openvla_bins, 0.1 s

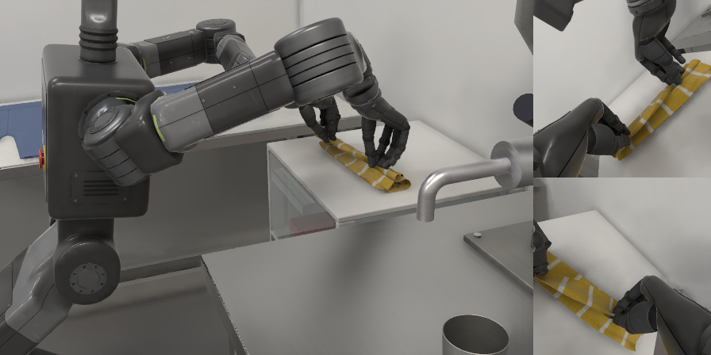R 215 -35 1272, -6 93 37, 90 -11 43, 0, tips 15 38 126, 21 50 125, 4 48 126, -13 47 122, -28 49 110. L 133 -89 1387, 38 78 49, -90 43 1, 0, tips 13 -40 125, 20 -51 126, 2 -48 126, -13 -47 122, -28 -49 109. Base. Camera 749, -3 -91 -41

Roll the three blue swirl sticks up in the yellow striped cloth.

127 126 127 128 128 128 0 128 130 127 128 128 128 128 127 128 128 128 128 128 128 128 128 128 128 128 128 128 0 128 128 128 128 128 128 128 128 128 128 128 128 128 128 128 128 128 128
